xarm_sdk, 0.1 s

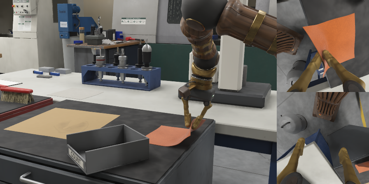R 364 15 1031, 0 0 -100, 0 100 0, 100. L 460 367 933, 11 12 -99, 70 70 17, 2. Camera -406 832 1250, 92 -31 -22, -32 -95 0
right.set_servo_cartesian([364.2, 14.6, 1031.5, -179.9, -0.1, -180.0])
right.set_gripper_position(850)
left.set_servo_cartesian([460.3, 367.2, 933.0, 170.5, -0.4, 135.1])
left.set_gripper_position(14)

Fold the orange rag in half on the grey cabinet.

right.set_servo_cartesian([364.3, 14.7, 1031.4, -179.9, -0.1, -180.0])
left.set_servo_cartesian([467.6, 374.7, 935.9, 182.2, -0.1, 134.9])
left.set_gripper_position(9)
